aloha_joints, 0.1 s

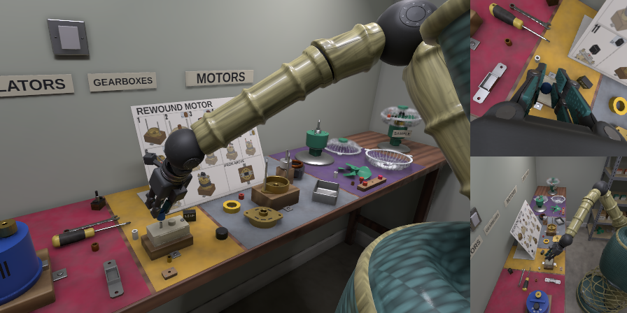R joints 141 -5 63 105 -79 -41 77, 606 339 128, 48 30 -83, 52 -85 -1, 21. Torso joints 554. Camera -74 313 518, 90 -24 -35, -25 -97 2
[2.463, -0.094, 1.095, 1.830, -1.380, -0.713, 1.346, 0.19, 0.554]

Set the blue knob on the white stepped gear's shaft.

[2.466, -0.098, 1.091, 1.832, -1.388, -0.707, 1.356, 0.00, 0.554]
